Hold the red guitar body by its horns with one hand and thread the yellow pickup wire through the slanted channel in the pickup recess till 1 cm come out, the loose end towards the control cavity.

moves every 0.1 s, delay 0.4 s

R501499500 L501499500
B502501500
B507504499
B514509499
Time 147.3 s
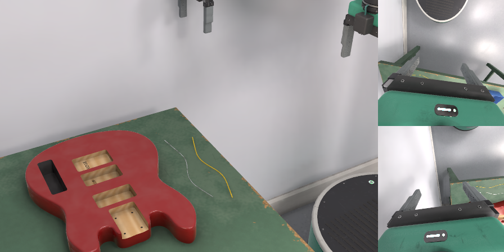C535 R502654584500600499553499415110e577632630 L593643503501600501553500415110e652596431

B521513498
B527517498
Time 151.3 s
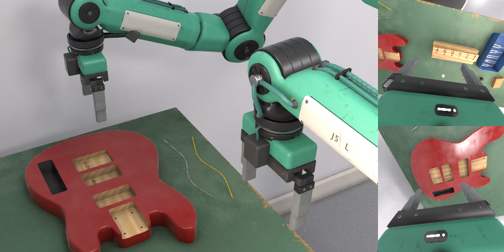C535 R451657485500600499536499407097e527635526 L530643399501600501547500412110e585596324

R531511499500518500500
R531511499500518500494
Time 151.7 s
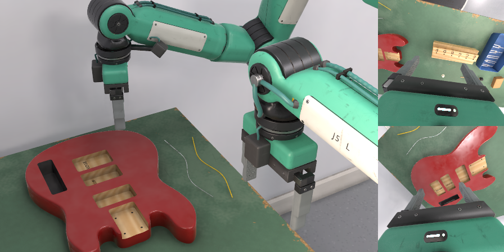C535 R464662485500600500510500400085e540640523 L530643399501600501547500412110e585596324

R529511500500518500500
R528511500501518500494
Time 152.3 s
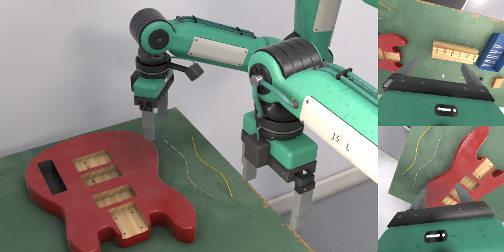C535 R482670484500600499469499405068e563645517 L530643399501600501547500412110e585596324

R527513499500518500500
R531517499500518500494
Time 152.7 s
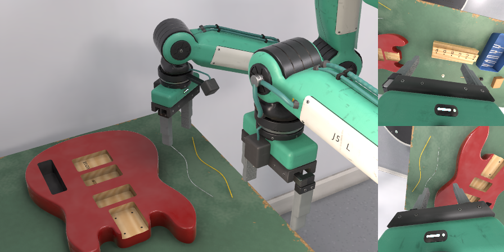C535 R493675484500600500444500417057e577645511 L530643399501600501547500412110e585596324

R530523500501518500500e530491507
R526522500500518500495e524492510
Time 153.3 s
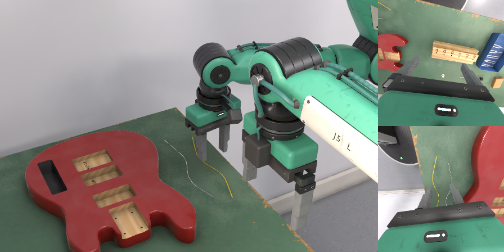C535 R512688483500600500416500447040e600640508 L531643399501600501547500412110e585595324

R505504500
R502501501500501500497
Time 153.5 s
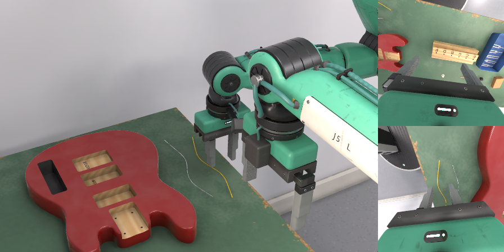C535 R517692483500600500409500458041e605639510 L530643398501600501547500412110e585596324

hold
hold
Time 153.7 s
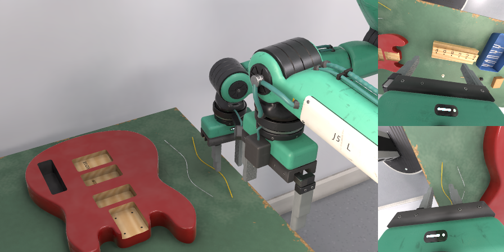C535 R520695483500600500406500465041e608638512 L530643399501600501547500412110e585595324

R501499500
hold
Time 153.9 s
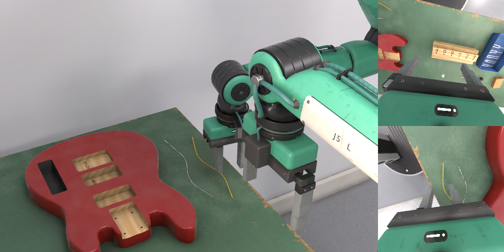C535 R521696483500600500406500467041e609637513 L530643398501600501547500412110e585596324

hold
hold
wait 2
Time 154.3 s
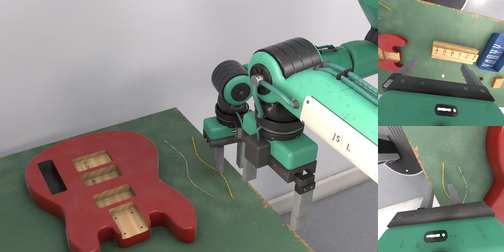C535 R521696483500600500405501467038e609637513 L530643398501600501547500412110e585596324

R501499501
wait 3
R500500502499499500496
R499502503499498500500
R498503504500497500493
R497503504500496501500
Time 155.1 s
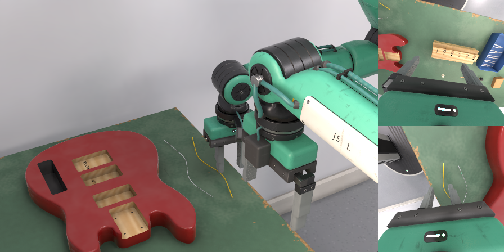C535 R521696483500600500405501467038e609637513 L530643398501600501547500412110e585596324

R498503504500496501496
R498504504500496500500
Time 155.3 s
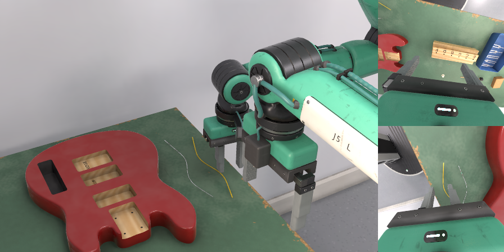C535 R521696484500600500406500467034e609637513 L530643398501600501547500412110e585596324

R498504503500497500495
R498503503500497500500
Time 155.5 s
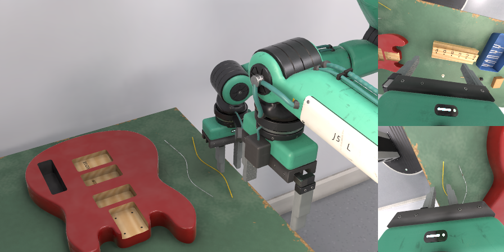C535 R520697484500600500407500464028e608637514 L530643399501600501547500412110e585596324

R499504503500497500500
R499504503
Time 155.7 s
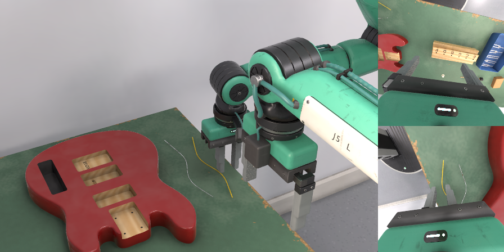C535 R519698485500600500408500461024e608638516 L530643399501600501547500412110e585596324

R500505502
R500505501
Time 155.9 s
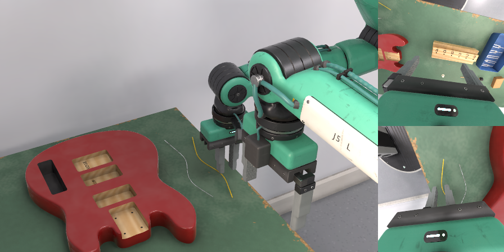C535 R519699486500600500409500459019e607638517 L530643399501600501547500412110e585596324

R501505500
R501505500
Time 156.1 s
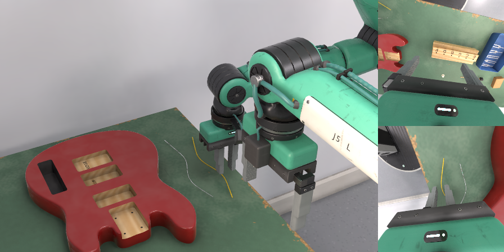C535 R518700486500600500410500457019e606638518 L530643398501600501547500412110e585596324

R501505501
R500505501
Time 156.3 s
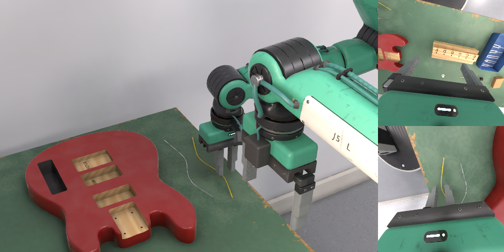C535 R518701486500600500410500457019e606638518 L530643399501600501547500412110e585596324

R500505501
R500505500
